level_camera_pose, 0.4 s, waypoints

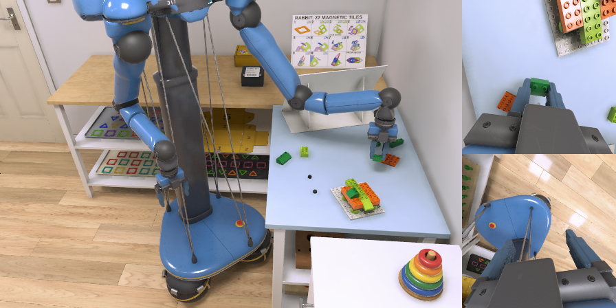R -270 1021 1090, 0 100 0, -83 0 -56, 94. L 499 896 1142, -4 99 -13, -97 0 25, 31. Base. Camera 1756, -3 60 80, 100 5 0
R432755522500600500417500444094 L625724535496599487403500525031 B500500500

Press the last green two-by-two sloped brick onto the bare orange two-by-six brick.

R432755523 L618722520491599489424500565000
